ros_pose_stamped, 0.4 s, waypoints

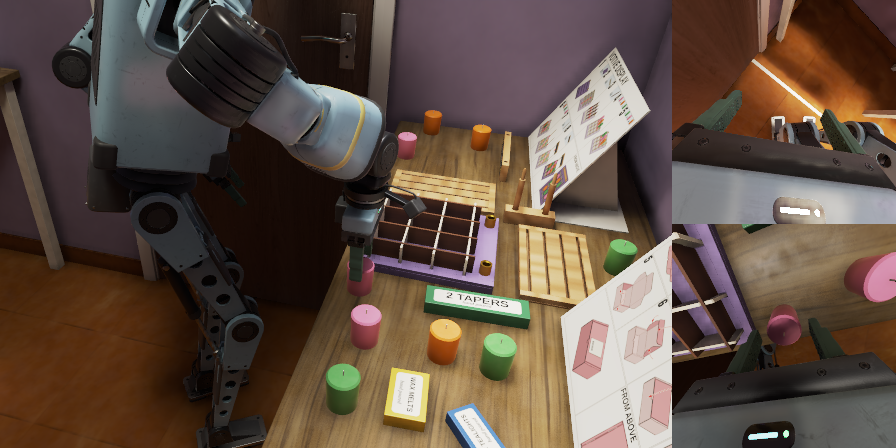R 200 -471 862, 1 0 -100, -60 -80 0, 66. L 138 196 638, 52 -16 -84, -18 -98 7, 110. Base. Camera -141 -1168 1447, 32 77 -55, 93 -37 3
right_pose: {position: {x: 0.2002, y: -0.4706, z: 0.8625}, orientation: {x: -0.949, y: 0.314, z: -0.003, w: 0.001}}
right_gripper: {position: 0.0662}
left_pose: {position: {x: 0.1377, y: 0.1956, z: 0.6376}, orientation: {x: 0.956, y: -0.078, z: 0.277, w: 0.061}}
left_gripper: {position: 0.1100}
base: {forward: 0.0000, left: 0.0000, turn_left: 0.000}

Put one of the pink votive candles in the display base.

right_pose: {position: {x: 0.1998, y: -0.4709, z: 0.8529}, orientation: {x: -0.949, y: 0.314, z: -0.003, w: 0.001}}
left_pose: {position: {x: 0.1377, y: 0.1957, z: 0.6376}, orientation: {x: 0.956, y: -0.078, z: 0.278, w: 0.061}}
base: {forward: 0.0001, left: -0.0001, turn_left: 0.000}
